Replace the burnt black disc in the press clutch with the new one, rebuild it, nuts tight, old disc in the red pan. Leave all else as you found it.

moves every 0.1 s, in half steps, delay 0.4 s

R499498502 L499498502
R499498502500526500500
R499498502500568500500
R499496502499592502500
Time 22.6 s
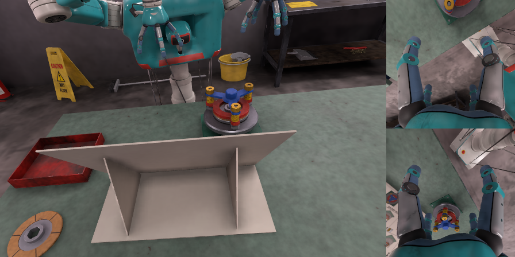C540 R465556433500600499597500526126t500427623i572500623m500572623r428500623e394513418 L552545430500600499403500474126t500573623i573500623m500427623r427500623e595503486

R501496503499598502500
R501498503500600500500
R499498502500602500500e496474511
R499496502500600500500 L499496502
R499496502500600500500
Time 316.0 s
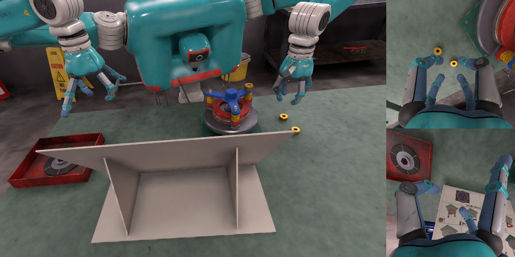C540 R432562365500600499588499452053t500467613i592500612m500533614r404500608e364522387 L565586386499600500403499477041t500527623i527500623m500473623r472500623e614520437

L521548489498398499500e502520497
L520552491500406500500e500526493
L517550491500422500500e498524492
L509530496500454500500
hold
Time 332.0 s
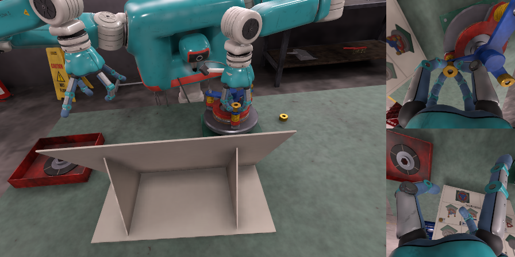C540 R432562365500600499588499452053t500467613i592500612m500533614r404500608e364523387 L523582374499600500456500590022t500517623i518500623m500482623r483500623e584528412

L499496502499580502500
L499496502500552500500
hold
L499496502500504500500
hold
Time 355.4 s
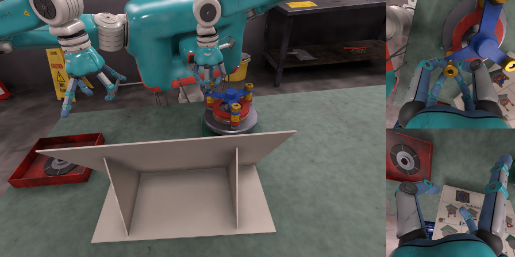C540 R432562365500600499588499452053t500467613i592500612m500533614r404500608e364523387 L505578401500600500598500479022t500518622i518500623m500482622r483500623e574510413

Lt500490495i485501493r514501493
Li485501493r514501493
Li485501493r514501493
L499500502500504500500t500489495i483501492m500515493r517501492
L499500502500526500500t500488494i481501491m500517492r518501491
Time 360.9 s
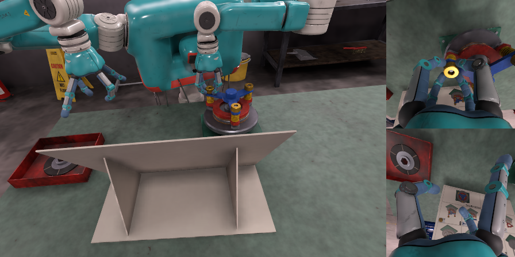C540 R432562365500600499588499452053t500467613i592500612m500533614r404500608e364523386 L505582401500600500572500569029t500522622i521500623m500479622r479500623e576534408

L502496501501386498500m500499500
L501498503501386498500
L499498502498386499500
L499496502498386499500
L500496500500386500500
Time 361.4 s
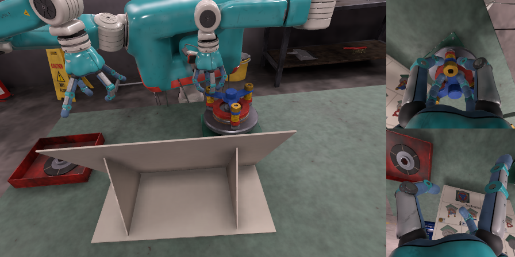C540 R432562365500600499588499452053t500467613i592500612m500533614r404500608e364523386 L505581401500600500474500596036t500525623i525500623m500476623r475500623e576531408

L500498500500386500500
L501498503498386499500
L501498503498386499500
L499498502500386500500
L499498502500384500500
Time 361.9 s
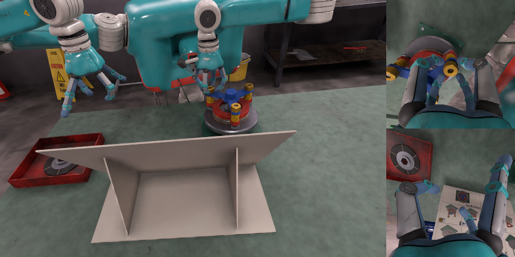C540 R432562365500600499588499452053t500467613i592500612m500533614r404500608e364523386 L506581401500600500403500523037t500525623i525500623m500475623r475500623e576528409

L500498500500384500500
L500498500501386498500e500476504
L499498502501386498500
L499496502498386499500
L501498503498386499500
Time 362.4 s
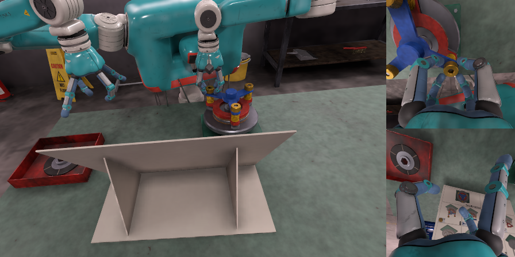C540 R432562365500600499588499452053t500467613i592500612m500533614r404500608e364523386 L505581401500600500434500425037t500525623i525500623m500475623r475500623e576524410

L501498503500386500500
L499498502500386500500
L500496500500386500500
L500496500501398498500
L499498502501418498500
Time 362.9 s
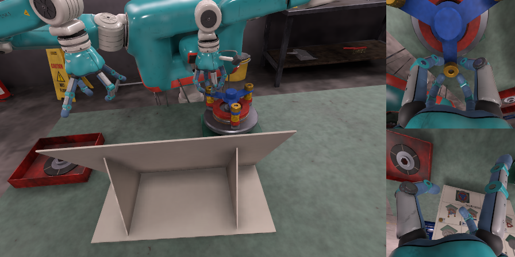C540 R432562365500600499588499452053t500467613i592500612m500533614r404500608e364523386 L506581401500600500535500406037t500525623i525500623m500475623r475500623e576518411

L499498502498448499500
hold
L500498500500496500500
hold
L499498502t500498500r501500500
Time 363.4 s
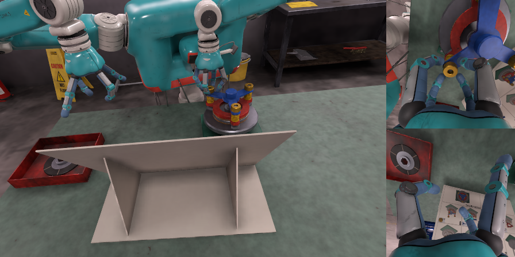C540 R432562365500600499588499452053t500467613i592500612m500533614r404500608e364523386 L505581401500600500595500470037t500525623i525500623m500475623r475500623e575513412

L499496502500504500500t500494500i495500500m500504500r505500500
L501496503500510500500
L499498502500512500500t500494500m500504500r505500500
L499498502500510500500t500494500i495500500m500505500r505500500
L499498502500506500500t500494500i495500500r505500500
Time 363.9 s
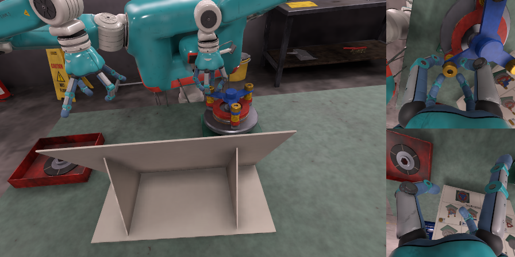C540 R432562365500600499588499452053t500467613i592500612m500533614r404500608e364523386 L506581401500600500597500474036t500524623i525500623m500475623r475500623e574513412

L499498502500506500500t500499499i495500500m500502500r506500500
L499498502500506500500t500495498i496500498m500504498r505500498
L499498502500506500500t500490495i489500495m500512495r512500494
L499498502500522500500t500485492i482500490m500519490r519500489
L499498502500548500500t500485492i481500490m500520490r520500489
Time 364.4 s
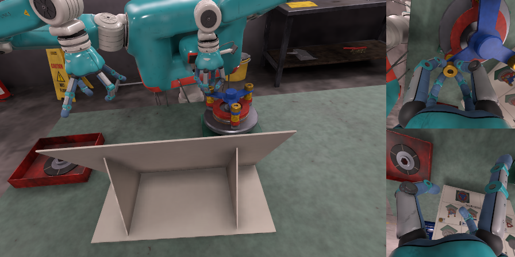C540 R432562365500600499588499452053t500467613i592500612m500533614r404500608e364523387 L506581401500600500594500466025t500517624i519500624m500480624r481500624e575513412

L499498502500574500500i481500490
L499496502499596502500
L501496503501608503500
L501496503500612500500
L500496504500612500500
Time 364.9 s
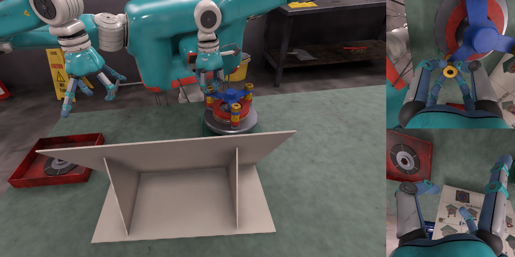C540 R432562365500600499588499452053t500467613i592500612m500533614r404500608e364523387 L506581401500600500582500442022t500516623i518500623m500481623r482500623e575514412

L500496504500612500500
L501496503500614500500
L501496503500612500500
L502496504500612500500
L502496504500612500500
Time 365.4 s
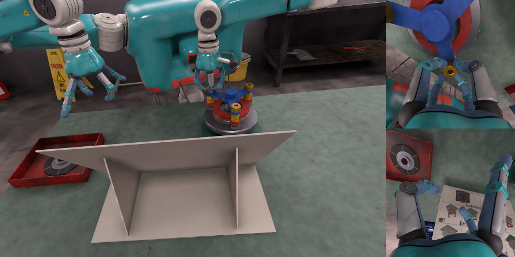C540 R432562365500600499588499452053t500467613i592500612m500533614r404500608e364523387 L505581400499600500494500400022t500516623i518500623m500481623r482500623e576520410

L502496504500612500500
L502496504500612500500
L503496502500612500500
L503496502500614500500
L503496502500612500500
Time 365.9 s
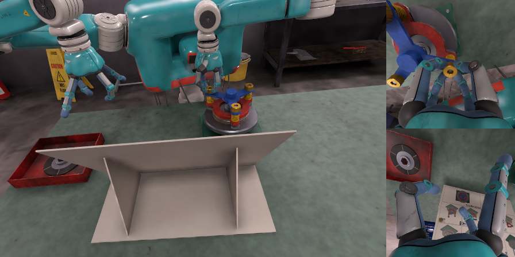C540 R432562365500600499588499452053t500467613i592500612m500533614r404500608e364523387 L505581401500600500410500457022t500516623i518500623m500481623r482500623e576525409

L502496501500612500500
L502496501501612498500
L502496501500612500500
L502496501500612500500
L502496501500612500500
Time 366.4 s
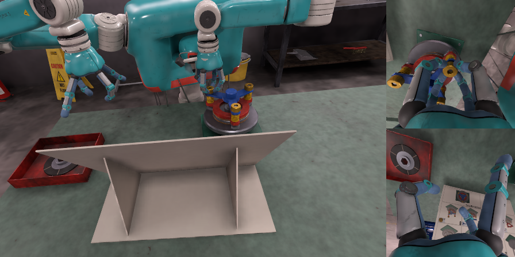C540 R432562365500600499588499452053t500467613i592500612m500533614r404500608e364523387 L505581401500600500418500558022t500516623i518500623m500481623r482500623e576530409

L500496500500612500500
L500496500500612500500
L500496500500612500500
L500496500499612502500
L500496500499600502500
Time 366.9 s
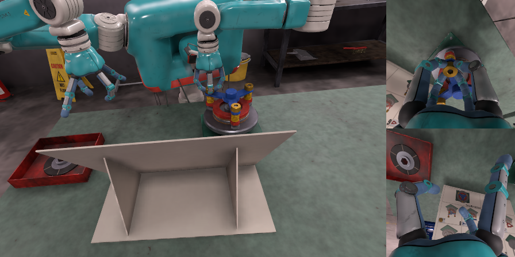C540 R432562365500600499588499452053t500467613i592500612m500533614r404500608e364523387 L505582401500600500510500599022t500516623i518500623m500481623r482500623e576533408

L500496500500580500500
L499496502500550500500
L499496502500520500500
hold
hold
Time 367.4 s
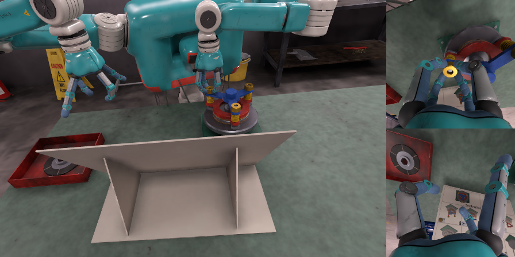C540 R432562365500600499588499452053t500467613i592500612m500533614r404500608e364523387 L506582401500600499589501546022t500516623i518500623m500481623r482500623e576535408

L499496502500500500500
Lt500486493i483501491m500518491r519501490
L499496502500496500500t500493497i491500496m500509496r509500496
L499496502500488500500t500501500i500500501m500500501r500500501
L499496502500474500500t500502500i502500500m500498500r498500500
L499496502500458500500t500503500i503500500m500497500r497500500
L500498500500434500500t500503499i504500499m500496499r497500499
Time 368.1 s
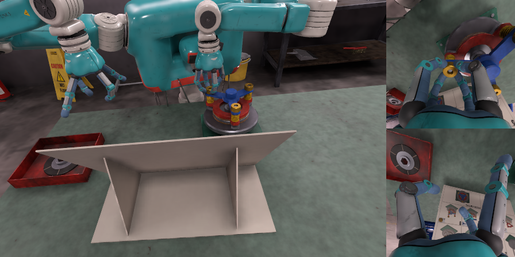C540 R432562365500600499588499452053t500467613i592500612m500533614r404500608e364523387 L506582401500600500595500532022t500516623i518500623m500481623r482500623e576536408

L500498500501406498500t500506500i506500500m500494500r495500500
L499498502501390498500t500505500i504500500m500497500r496500500
L498498503498388499500r497500500
L501498503498386499500i501500500e503480502
L499496502500386500500
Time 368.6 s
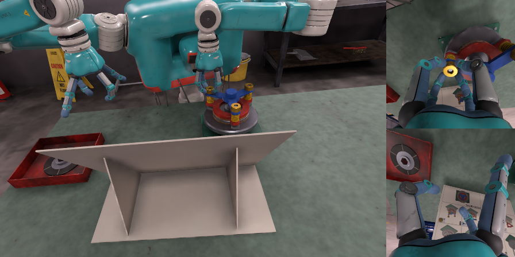C540 R432562365500600499588499452053t500467613i592500612m500533614r404500608e364523387 L506581401500600500579500562029t500520623i521500623m500478623r479500623e576535408

L499496502500386500500
L499498502500384500500
L501498503500384500500
L499498502500386500500
L500498500499386497500
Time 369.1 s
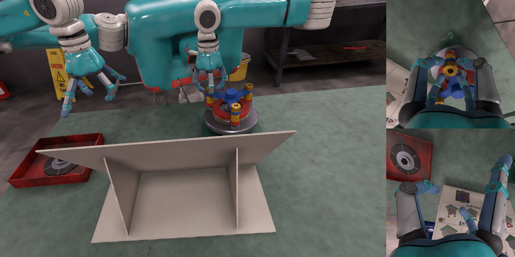C540 R432562365500600499588499452053t500467613i592500612m500533614r404500608e364523386 L505581401500600500485500599037t500525623i525500623m500475623r475500623e576531408

L500498500499386497500
L499496502500386500500
L501496503500386500500
L501498503498386499500
L499498502498386499500
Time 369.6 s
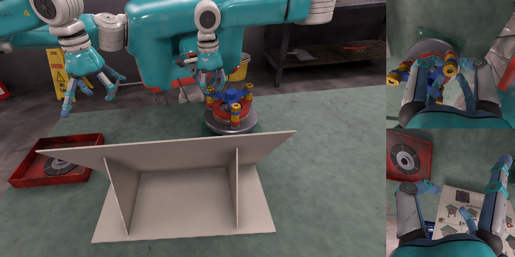C540 R432562365500600499588499452053t500467613i592500612m500533614r404500608e364523386 L505581401500600500406500533037t500525623i525500623m500475623r475500623e576528409

L499498502500386500500
L500498500500386500500
L500498500500384500500
L499496502501384498500
L499498502499386497500
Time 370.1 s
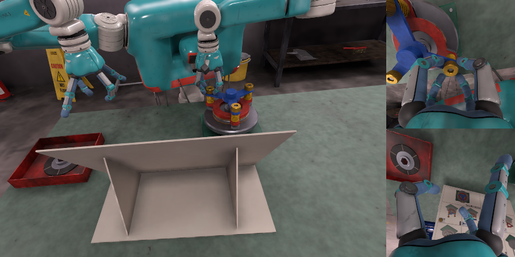C540 R432562365500600499588499452053t500467613i592500612m500533614r404500608e364523386 L505581401500600500426500433037t500525623i525500623m500475623r475500623e576524410

L500498500498386499500
L501498503500386500500
L501498503500386500500
L499496502498400499500
L500496500501420498500
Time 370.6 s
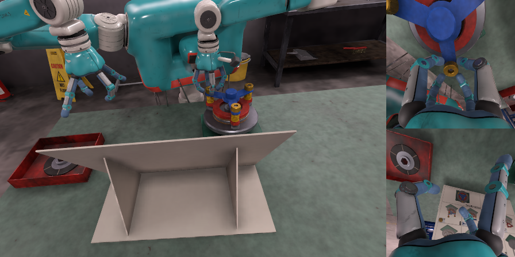C540 R432562365500600499588499452053t500467613i592500612m500533614r404500608e364523386 L505581401500600500525500403037t500525623i525500623m500475623r475500623e576519410

L500498500500448500500
L500498500500478500500
hold
hold
Lt500498500i499500500r501500500
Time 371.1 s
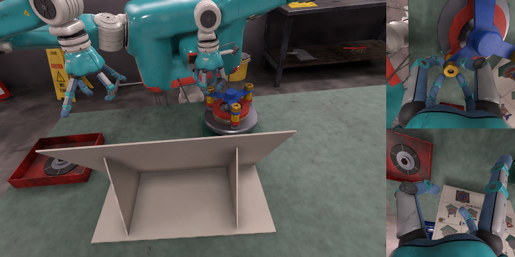C540 R432562365500600499588499452053t500467613i592500612m500533614r404500608e364523386 L505581401500600500593500464037t500525623i525500623m500475623r475500623e575514412

L499498502500506500500t500494500i495500500m500505500r506500500
L499498502500512500500
L499498502500512500500t500494500i495500500r506500500
L501498503500508500500t500494500i495500500m500505500r506500500
L501498503500506500500t500499500i495500500m500505500r501500500
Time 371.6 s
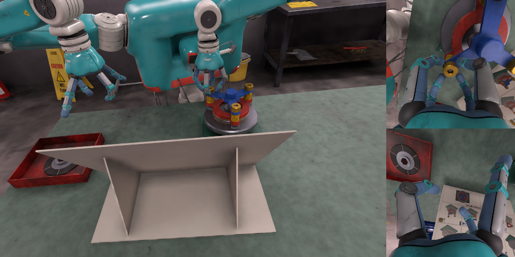C540 R432562365500600499588499452053t500467613i592500612m500533614r404500608e364523386 L505581401500600500596500473036t500524623i525500623m500475623r475500623e575514412

L499498502500506500500i495500500m500501500r501500499
L499498502500506500500t500494497i495500497m500506497r508500496
L499498502500510500500t500488495i489500494m500512494r515500493
L499498502500532500500t500487494i486500493m500514493r517500492
L499498502499558502500
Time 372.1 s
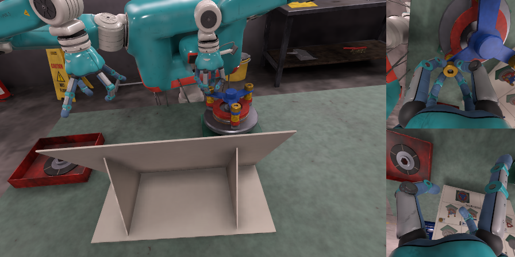C540 R432562365500600499588499452053t500467613i592500612m500533614r404500608e364523387 L505581401500600500594500465025t500519624i519500624m500480624r480500624e575514412

L499496502499584502500t500489495m500514494
L499496502500602500500i486500493m500514493r516500492
L498496503500610500500t500487494i484500492m500516492r518500491
L500496504500612500500t500489495i487500494m500514494r515500493
L500496504500612500500i486500493m500514493r516500492
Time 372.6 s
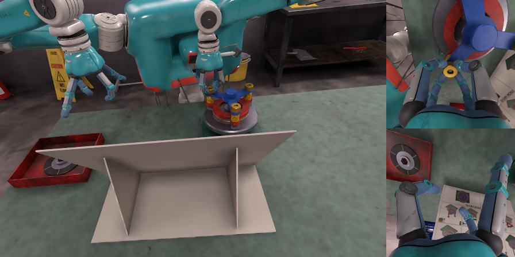C540 R432562365500600499588499452053t500467613i592500612m500533614r404500608e364523387 L505581401499600500577500436022t500517623i518500623m500481623r482500623e575516411

L500496504502612501500t500487493i484500492m500516492r518500491
L500496504502612501500t500485493i482500491m500518491r520500490
L500496504500614500500t500485492i481500490r521500489
L500496504500614500500m499519490e501510498
L501496503500612500500
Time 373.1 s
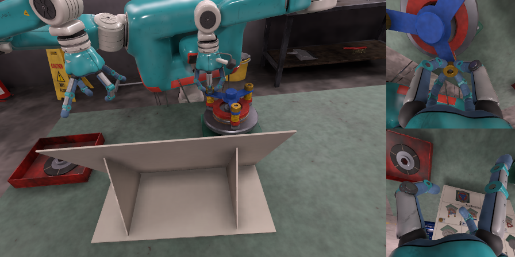C540 R432562365500600499588499452053t500467613i592500612m500533614r404500608e364523387 L505581401500600500485500401022t500517623i517500623m500481623r482500623e576521410

L501496503502612501500
L501496503502612501500
L501496503500612500500
L501496503500612500500
L501496503500612500500
